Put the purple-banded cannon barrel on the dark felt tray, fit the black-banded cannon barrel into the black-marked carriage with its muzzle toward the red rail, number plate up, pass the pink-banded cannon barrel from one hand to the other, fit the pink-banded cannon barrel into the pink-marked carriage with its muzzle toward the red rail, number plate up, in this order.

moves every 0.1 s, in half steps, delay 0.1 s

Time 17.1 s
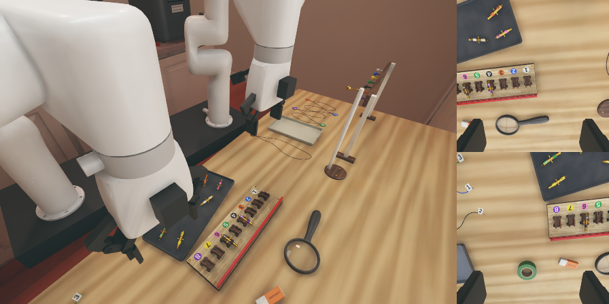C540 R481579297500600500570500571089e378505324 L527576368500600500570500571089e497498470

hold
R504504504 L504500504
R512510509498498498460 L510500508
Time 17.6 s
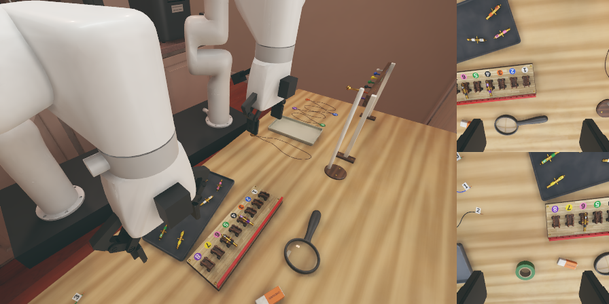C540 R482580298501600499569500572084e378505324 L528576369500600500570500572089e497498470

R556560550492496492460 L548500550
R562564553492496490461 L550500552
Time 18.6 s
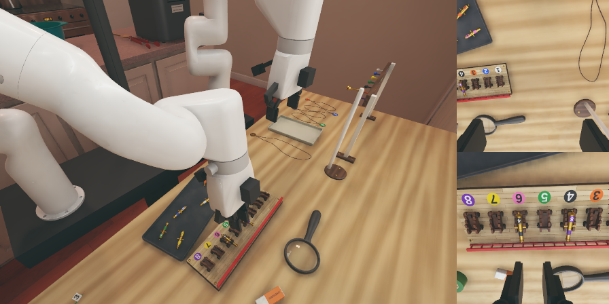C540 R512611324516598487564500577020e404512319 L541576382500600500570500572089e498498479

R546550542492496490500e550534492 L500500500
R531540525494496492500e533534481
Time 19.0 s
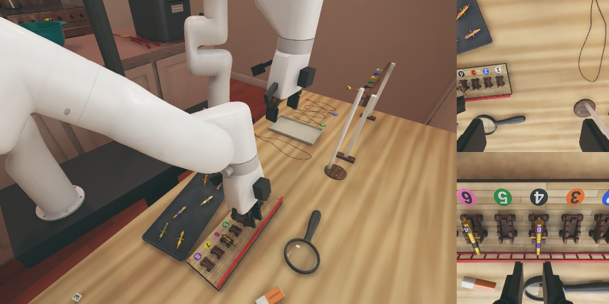C540 R520621331522596483561500579020e414519317 L541576382500600500570500572089e498498479

R502526502498500498500e509518486
R500522500
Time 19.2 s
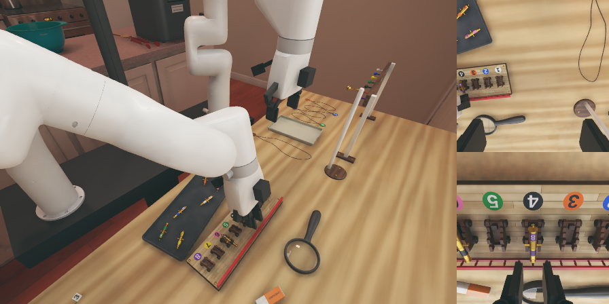C540 R521624332523596483561500579020e415521315 L541576382500600500570500572089e498498479

R500514500
R500508500
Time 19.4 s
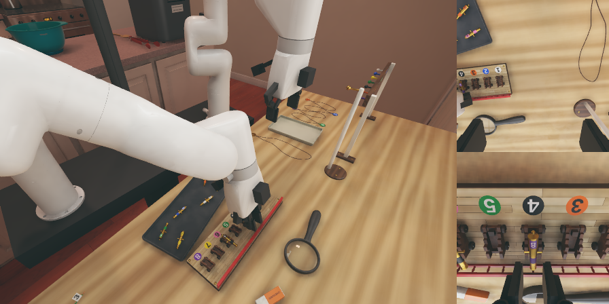C540 R521626332523596482561500579020e416523314 L541576382500600500570500572089e498498479

hold
hold
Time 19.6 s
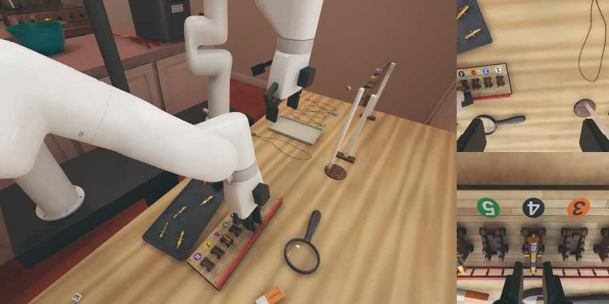C540 R521627332523596482561500579020e417523314 L540576382500600500570500572089e498498479

hold
R500500500500500500480
hold
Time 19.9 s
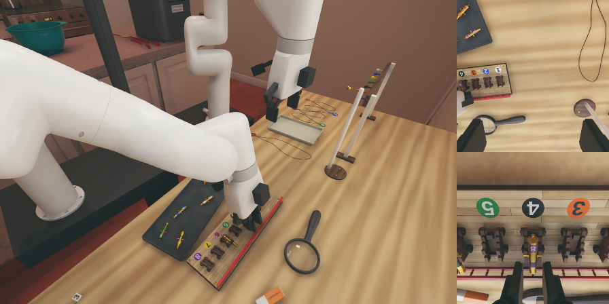C540 R521627332523596482561500579020e417523314 L541576382500600500570500572089e498498479

hold
hold
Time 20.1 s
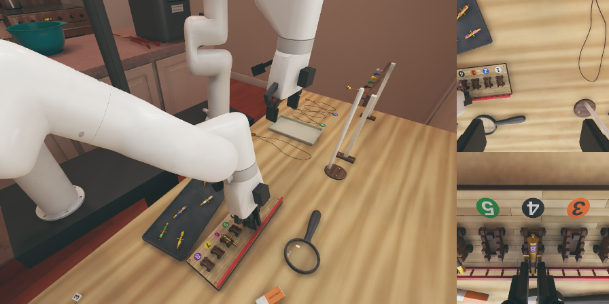C540 R521627332523596482561500579006e417523314 L541576382500600500570500572089e498498479

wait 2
R500498500
R500492500
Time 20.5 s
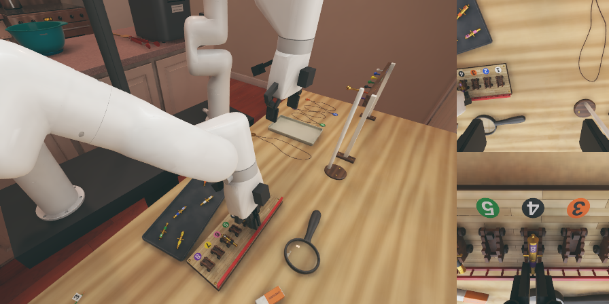C540 R521627332523596482561500579006e417523314 L541576382500600500570500572089e498498479

R498484500
R496476500500502500500
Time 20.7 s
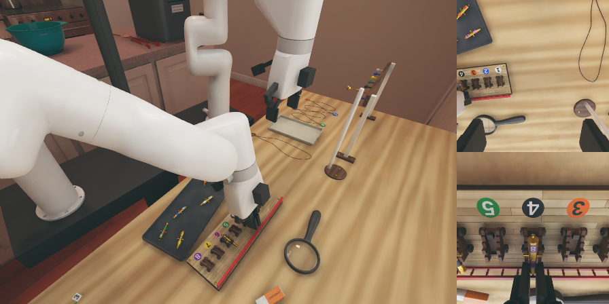C540 R521626332523596482561500579006e416523314 L541576382500600500570500572089e498498479

R486474503500506500500
R461484512502512500500
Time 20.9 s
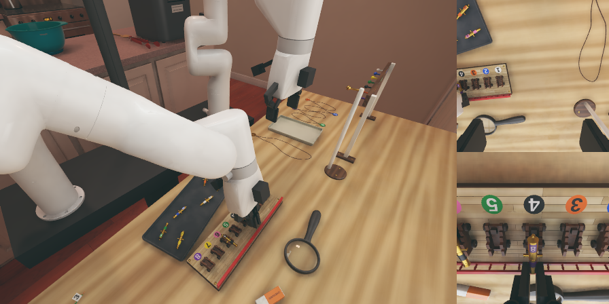C540 R521624331523596482561500579006e415522315 L541576382500600500570500572089e498498479

R433498519502516502500
R415508522502520502500e457456530
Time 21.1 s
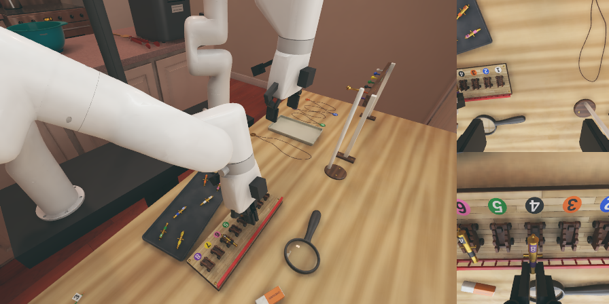C540 R518622333523596481564500577006e413519316 L541576382500600500570500572089e498498479

R411508526500522502500
R407510528500522502500
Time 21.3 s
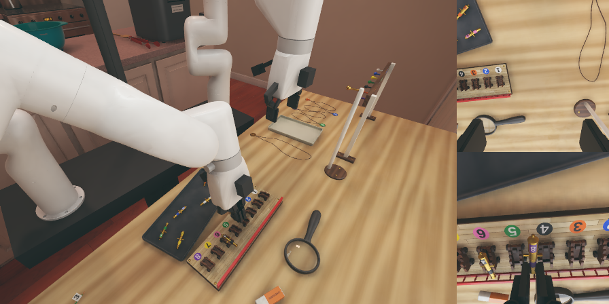C540 R510622335521596480569500572006e408515318 L541576382500600500570500572089e498498479

R409512524502520502500
R413510522502520502500
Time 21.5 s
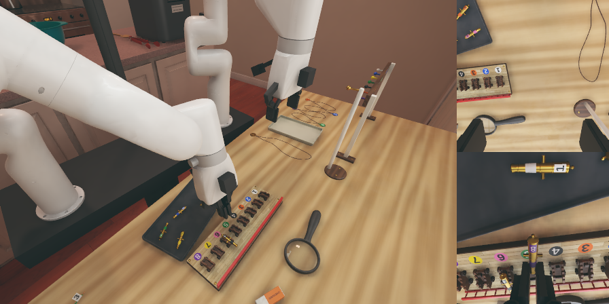C540 R500623338519596479575500567006e404510323 L541576382500600500570500572089e498498479

R423508523502520502500e462466552
R445506516502518502500
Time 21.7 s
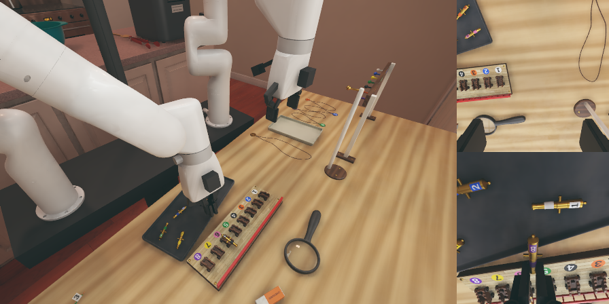C540 R491624340517596478579500561006e399507327 L540576382500600500570500572089e498498479

R470506507502514502500
R490502500
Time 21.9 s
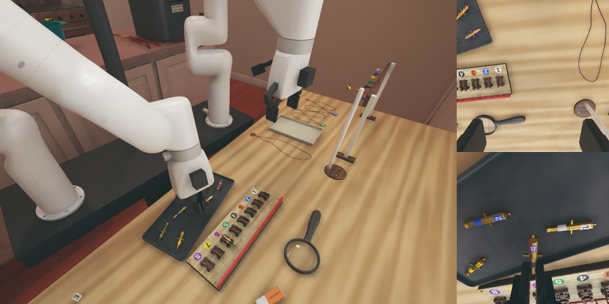C540 R485625342515596477583500556006e396504332 L540576382500600500570500572089e498498479

hold
hold
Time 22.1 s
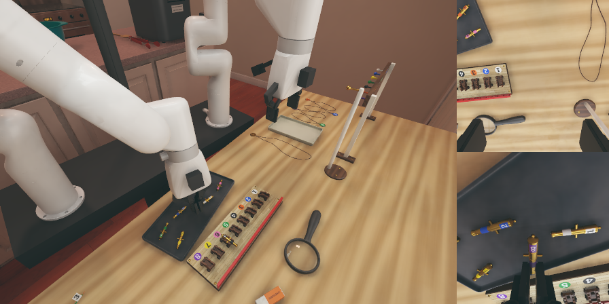C540 R484625342514596477585500553006e396503333 L541576382500600500570500572089e498498479

R500500500
hold
R500504500
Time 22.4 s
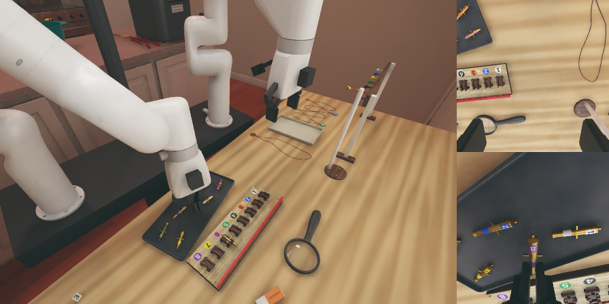C540 R484625342514596477585500553006e396503333 L540576382500600500570500572089e498498479

R500508500
R500514500
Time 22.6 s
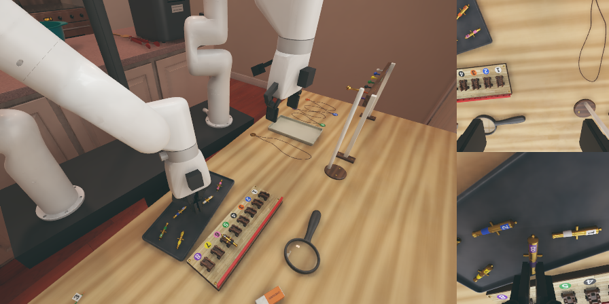C540 R483626342514596477585500553006e396503333 L541576382500600500570500572089e498498479

R502520500
R500524500
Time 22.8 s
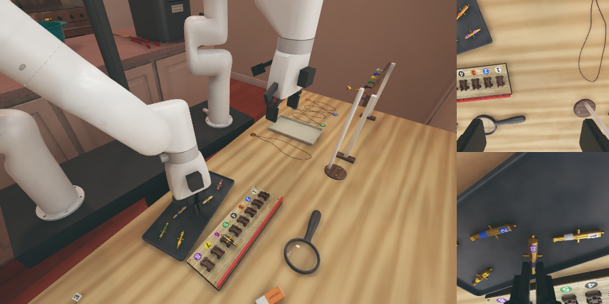C540 R484627342514596477585500553006e397504332 L540576382500600500570500572089e498498479

R500522500
R500516502
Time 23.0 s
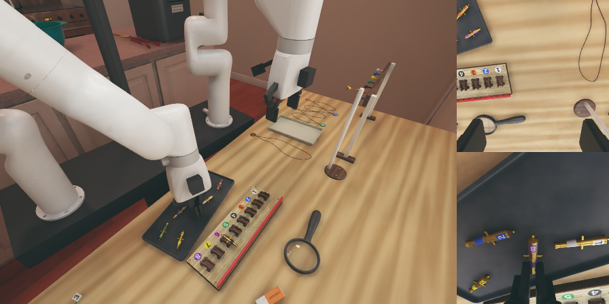C540 R484630342514596477585500553006e399505330 L541576382500600500570500572089e498498479

R500508500500500498513
R500502500
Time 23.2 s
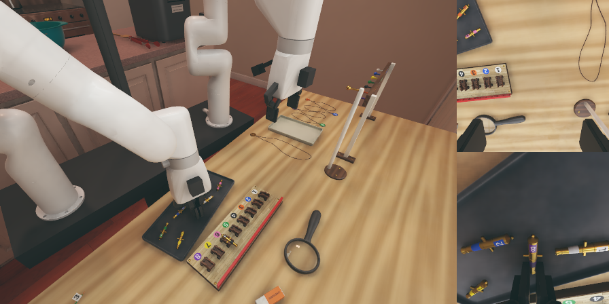C540 R484631342514596477585500553006e400506329 L541576382500600500570500572089e498498479

R500500500500500500500
hold
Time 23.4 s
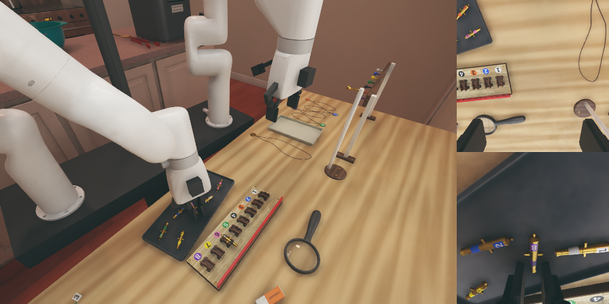C540 R484631342515596477585499553019e400506329 L541576382500600500570500572089e498498479

hold
hold
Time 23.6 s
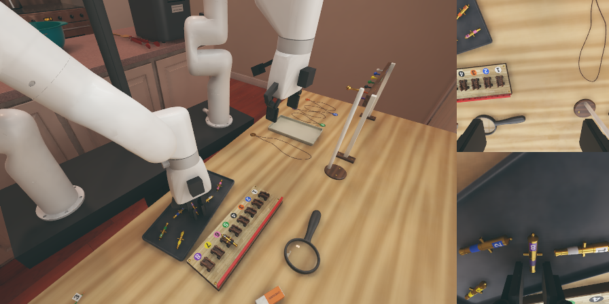C540 R484631342515596478585500553019e400506328 L541576382500600500570500572089e498498479

R500494498
R500486498
R500468500e477482529
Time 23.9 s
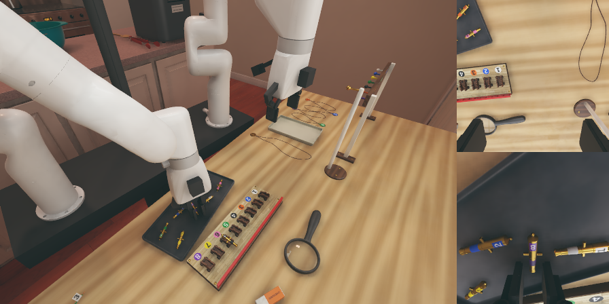C540 R484631342515596478585500553019e400506329 L541576382500600500570500572089e498498479

R502458500500498500500e468478539
R514458489500492500500
